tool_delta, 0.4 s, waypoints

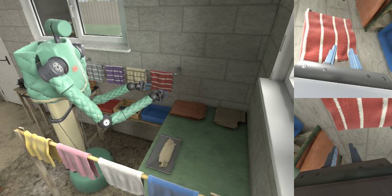R 150 950 1585, 71 24 66, 17 -97 17, 35. L -23 906 1687, 92 21 34, -25 96 9, 35. Base. Camera 1974, -3 53 85, 100 6 0

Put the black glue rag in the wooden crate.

R500496451 L502502452500500500500 B500500500
